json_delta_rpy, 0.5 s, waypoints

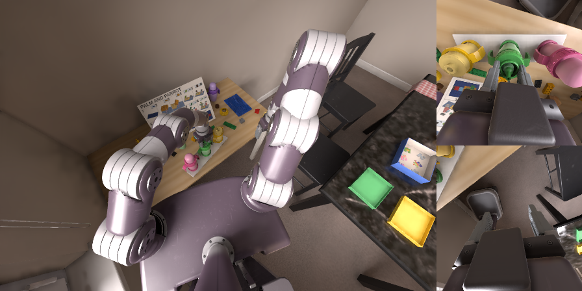R 331 -387 249, 1 0 -100, 0 -100 0, 80. L 443 -87 136, -1 0 -100, -38 92 0, 41. Base. Camera -2 -21 937, 44 -15 -88, -32 -95 0

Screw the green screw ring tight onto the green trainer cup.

{"right": {"position": {"x": 3.0, "y": -1.2, "z": -1.5}, "rotation": {"roll": 0.0, "pitch": 0.1, "yaw": 0.0}}, "left": {"position": {"x": 2.7, "y": -0.6, "z": -1.5}, "rotation": {"roll": 0.2, "pitch": 0.1, "yaw": 0.6}, "grip": 0.32}, "base": {"forward": 0.3, "left": 0.0, "turn_left": 0.0}}
